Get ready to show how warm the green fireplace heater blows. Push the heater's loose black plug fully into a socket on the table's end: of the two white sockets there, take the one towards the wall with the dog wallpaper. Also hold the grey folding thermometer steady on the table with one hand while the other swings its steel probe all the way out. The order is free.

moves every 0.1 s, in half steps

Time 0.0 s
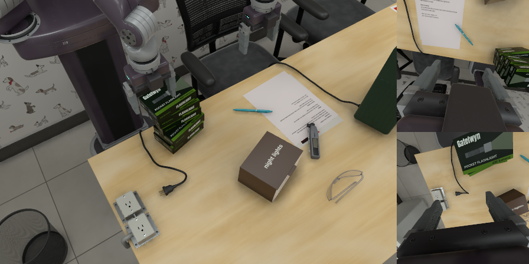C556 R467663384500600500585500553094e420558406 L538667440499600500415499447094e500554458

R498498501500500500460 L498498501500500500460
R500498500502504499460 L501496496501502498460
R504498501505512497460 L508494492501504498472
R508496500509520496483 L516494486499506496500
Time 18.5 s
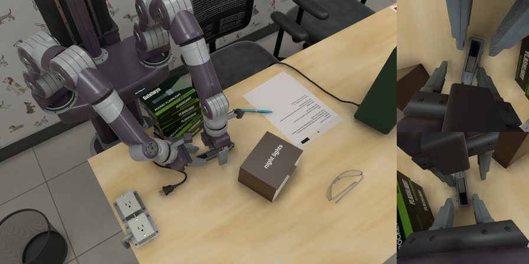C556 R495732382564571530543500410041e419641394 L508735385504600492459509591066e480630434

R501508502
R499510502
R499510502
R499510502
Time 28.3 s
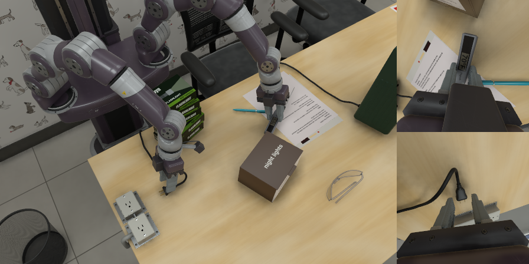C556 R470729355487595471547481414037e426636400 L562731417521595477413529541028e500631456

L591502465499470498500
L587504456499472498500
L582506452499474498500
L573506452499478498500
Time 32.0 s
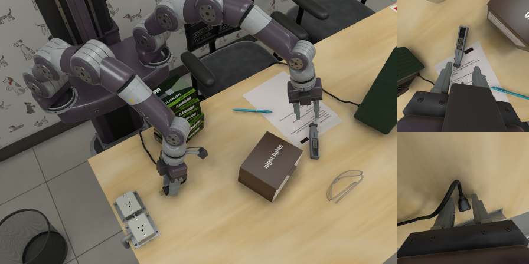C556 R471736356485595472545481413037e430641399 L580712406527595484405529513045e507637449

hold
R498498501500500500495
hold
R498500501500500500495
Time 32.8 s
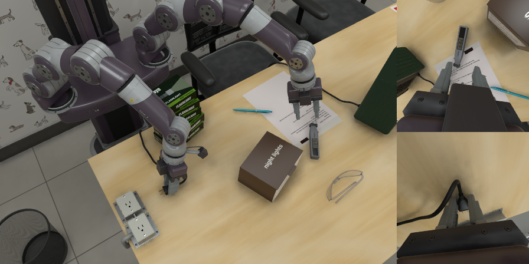C556 R471736356485595472545482412025e430641399 L580712406527595484405529513045e507637448

R496504499498500499504
hold
R498504499
R498500499500500500490
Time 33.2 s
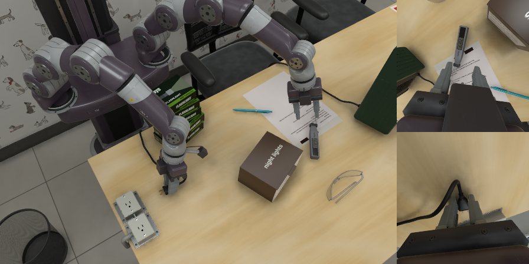C556 R471736356485595472545481413025e430641399 L580712406527595484405529513045e507637448

R498482499501502498500
R498462499502504494500
R498460499502508484500
R496472501503514474500
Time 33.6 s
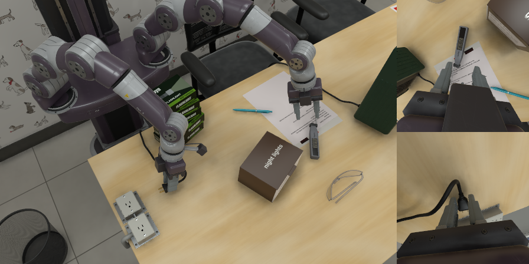C556 R471730355489596473541479411025e426637400 L580712406527595484405529513045e507637449

R494484500505520468500
R492488498505522468500
R490488497505522468500
R488486497503522468500
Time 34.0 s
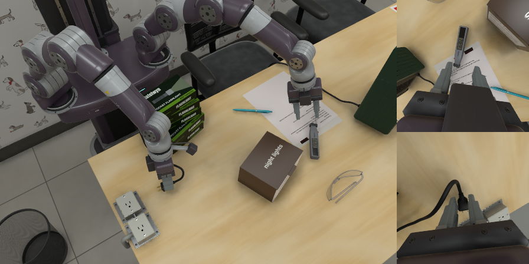C556 R470728355508597476522475406025e419630400 L580712406527595484405529513045e507637449

R485488496502524469500
R481488495502526471500
R477486492500526471500
R475486491500526471500
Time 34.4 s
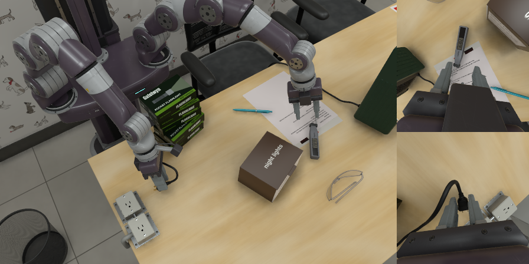C556 R467725354524593474499473404025e411625401 L580712406527595484405529513045e507637449

R474486491499526473500
R474488491499528475500
R472488490497528474500
R472488490497528472500
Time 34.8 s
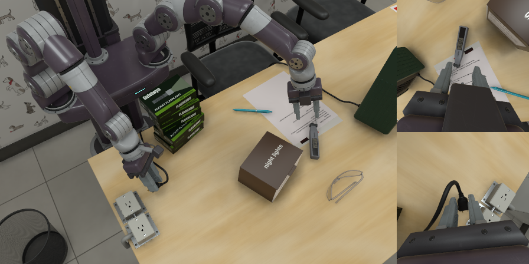C556 R462723352536587467475475407025e404622403 L580712406527595484405529513045e507637449

R468488487495528474500
R464490486494528476500
R463490484492530477500
R463490484490530476500
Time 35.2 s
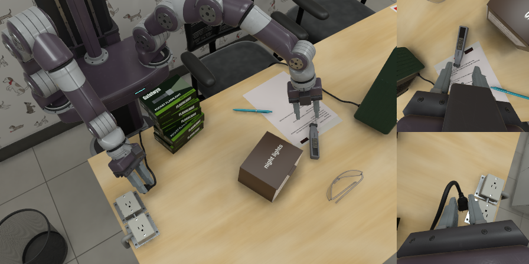C556 R455721349544578455452478415025e399621405 L580712406527595484405529513045e507637449

R463490485488528476500
R464492486488528476500
R466492487486528475500
R467494485484528475500
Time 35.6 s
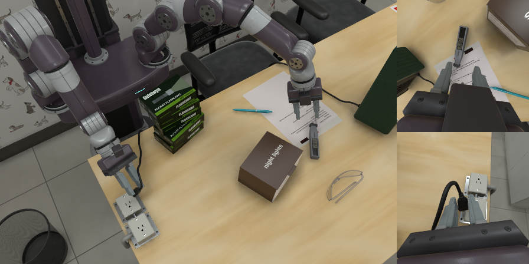C556 R448719346546565439432482429025e397621406 L580712406527595484405529513045e507637448

R469494485482526474500
R470494488482524476500
R474494489480522476500
R478496490478520475500
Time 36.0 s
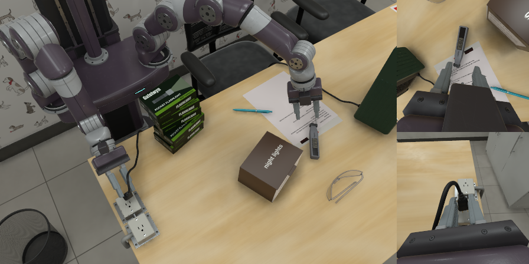C556 R442718343544548424418487444025e399626404 L580712406527595484405529513045e507637448

R484498491477518477500
R490496493479516480500e516546500 Le500500500
R491498495484512483500e500544515 Le500498500
R492498498489508489500e489534518 Le501498498
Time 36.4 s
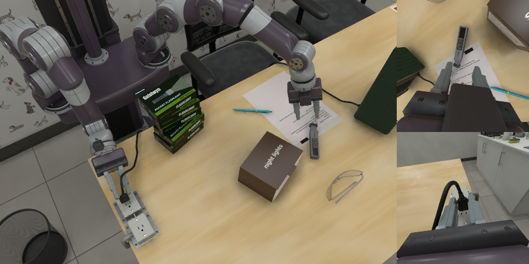C556 R440718342541530414411492455025e402635404 L580712406527595484405529513045e507637448

R494496498493504494500e493518510
R498498499
hold
hold
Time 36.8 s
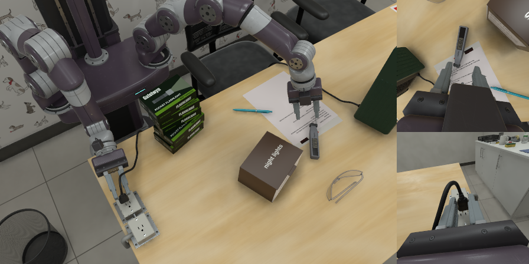C556 R439718342540526412410493457025e401637406 L580712406527595484405529513045e507637448

R498498501
hold
R500502500501500498500
R502508499e493514504 Le500500500
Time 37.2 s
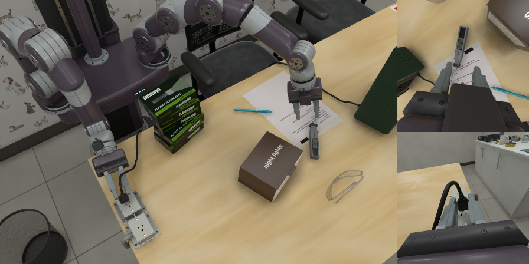C556 R440719342540526412410494457025e401637406 L580712406527595484405529513045e507637448

R504510499501498496500e487520509 Le500498500
R504510499501498496500e485520510 Le501496498
R502508501e493516504
Re495508503 Le500500500
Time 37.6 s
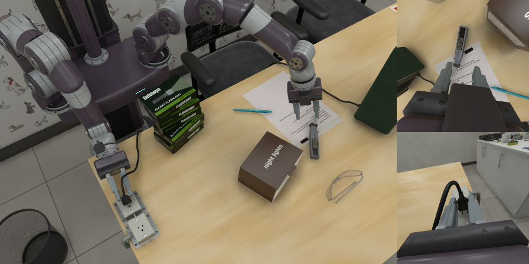C556 R441721341542526413410496456025e399641407 L580712406527595484405529513045e507636448

hold
R498498499
hold
R498500499
R498504499
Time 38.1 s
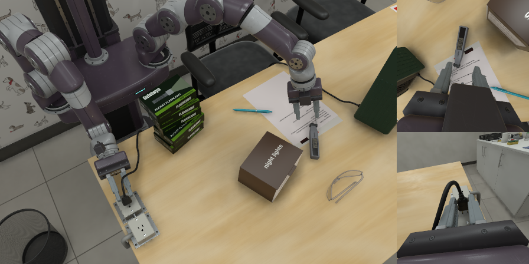C556 R441721341542526413410496456025e399641408 L580712406527595484405529513045e507636448

R498508499
R498510499e498512499 Le500500500
R498510499e500514500
R498510501e498512501 Le500500500
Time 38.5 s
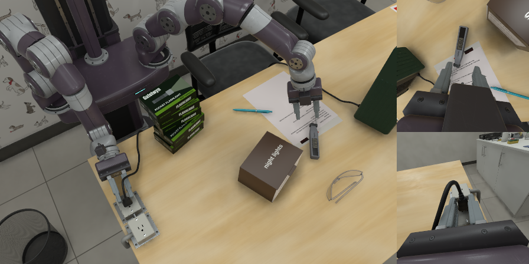C556 R441724341542526413410496456025e399644407 L580712406527595484405529513045e507636448

R498508501e500512500
R498510501e498512499 Le500500500
R498510499e502512499
R498510501e502512499
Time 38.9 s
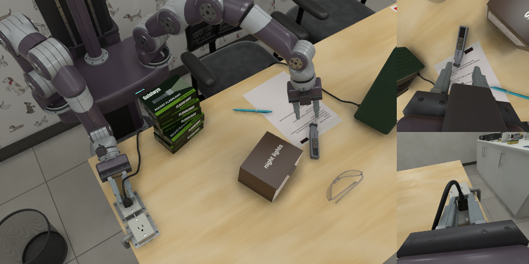C556 R441725341542525413410496456025e399646407 L580712406527595484405529513045e507636448

R498514501502500501500e500510500 Le500502500
R498516501e501510498
R498518501e501510498
R499500498500500500500
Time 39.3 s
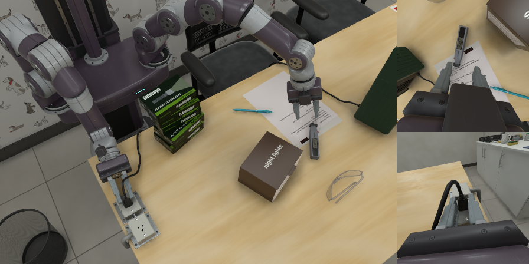C556 R441725341542523412410497456025e399647408 L580712406527595484405529513045e507637448

R498500499503500503500
hold
hold
hold
R498500501
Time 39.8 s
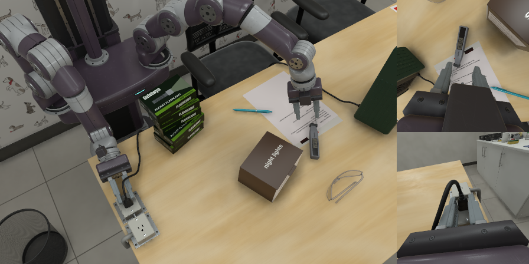C556 R441725341542524413410496456025e398647408 L580712406527595484405529513045e507637448

hold
R498500501502500501500
R498498501e503492497
R498496501e504492495
Re503494497
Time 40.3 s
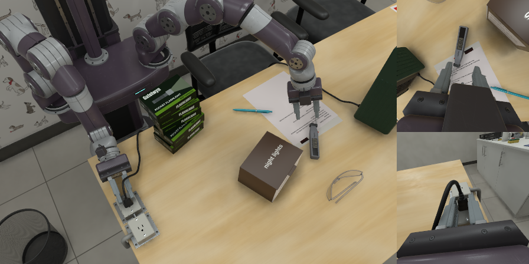C556 R441725341542526413410496456025e398646408 L580712406527595484405529513045e507636448

hold
hold
R498492501
R498486501e502486499 Le500502500
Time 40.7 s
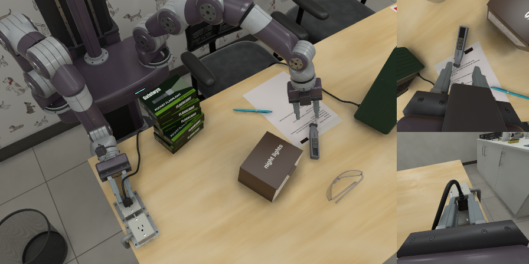C556 R441724341542526413410496456025e398645408 L580712406527595484405529513045e507636448

R498480499e503482497 Le500504500
R498482499e498484499
R496484501501500498500e490492508
R495488505501498498500e485494510
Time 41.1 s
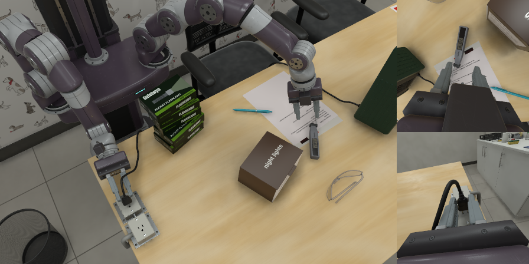C556 R441721341542526413411497455025e398642408 L580712406527595484405529513045e507636448

Re488496505
hold
hold
hold
hold
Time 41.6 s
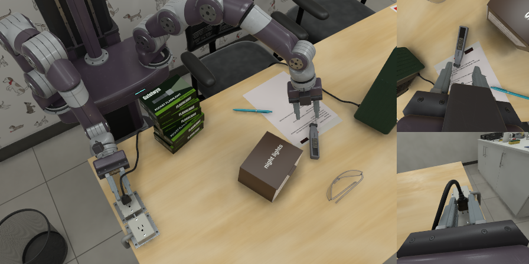C556 R441721342543526413411497455025e396642409 L580712406527595484405529513045e507636448

R498500501
R498504501
R500508500e498510501 Le500500500
R500510500e498510501
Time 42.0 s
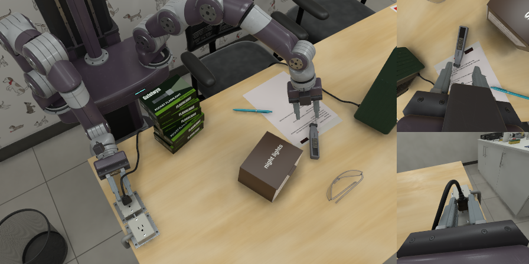C556 R441722342543526413411497455025e397643409 L580712406527595484405529513045e507636448

R498510501e498512501 Le500500500
R496510501e499510498
R498510501e498510499 Le500500500
R498510501e501510498
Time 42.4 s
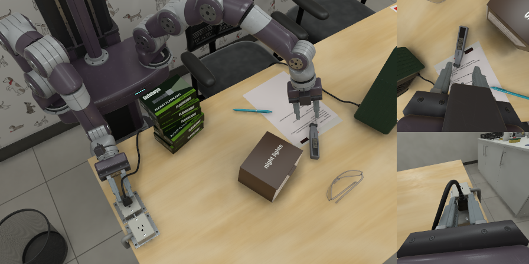C556 R441724342543526413411497455025e396645409 L580712406527595484405529513045e507636448

R498508499e500510500 Le500500500
R499510502e499508498
R499510502e501508498
R498512501e498510499 Le500502500
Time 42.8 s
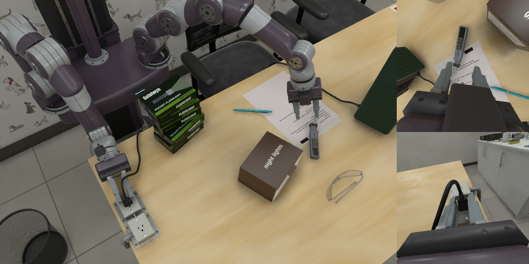C556 R441725342543524413411497455025e396647409 L580712406527595484405529513045e507637448

R498516501e499506498
R498518501506500502500e501508498
R498520501e500508500 Le500500500
R499522502
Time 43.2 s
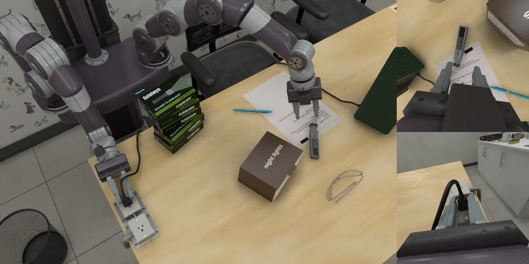C556 R440725342543523413411498455025e396648410 L580711406527595484405529513045e507637448

R499524502 L501498498
R501500498502500501500
R500502500503500503500
hold
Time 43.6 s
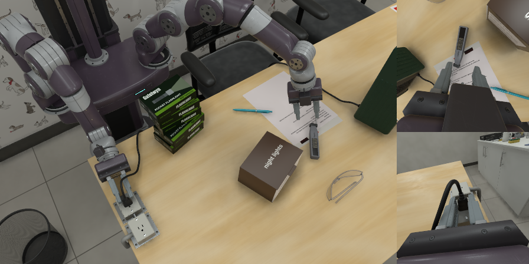C556 R440725342543524413411499455025e395648410 L580712406527595484405529513045e507637448

L498496501
hold
hold
R501500502503500505500
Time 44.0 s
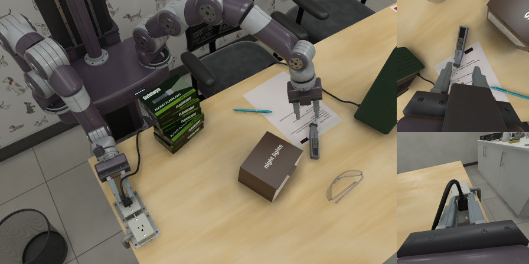C556 R440725342543524413411499455025e395648410 L580712406527595484405529513045e507637448

R501498502e505488497
hold
hold
hold
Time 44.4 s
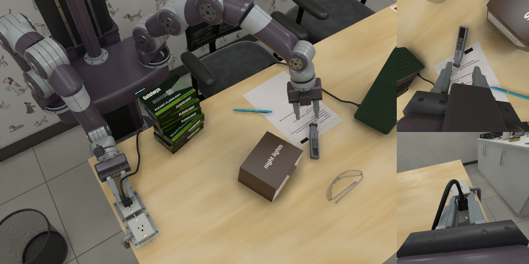C556 R440725342543525413411499455025e396647410 L580712406527595484405529513045e507636448

hold
R500496500
R500494500
hold
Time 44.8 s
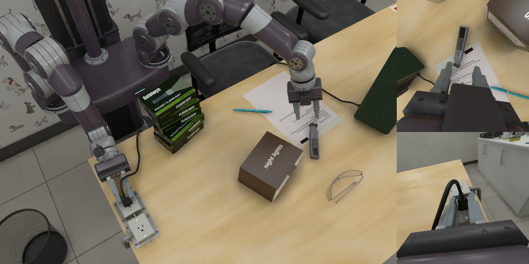C556 R440725342543525413411499455025e396647410 L580712406527595484405529513045e507636448

hold
R502496501
R502498501499500504527
hold
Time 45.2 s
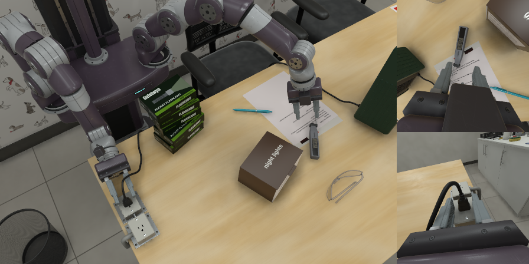C556 R441725342543526413411498455051e396647410 L580712406527595484405529513045e507636448

R499500502
hold
R495498505
R489496518499500502500e506492500 Le500502500
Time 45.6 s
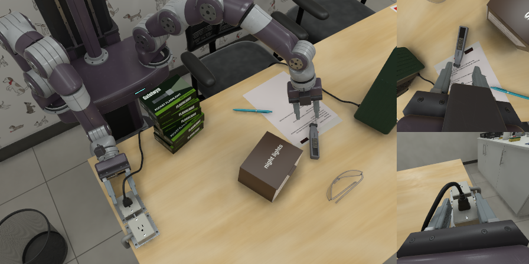C556 R440725342543526413411497455052e396646410 L580712406527595484405529513045e507636448

R481496532497500503500e510484503 Le500504500
R475492539496500505500e508482508 Le500506500
R469490543496500507500e503480511 Le500506500
R461480545497500510500e498468514 Le500504500
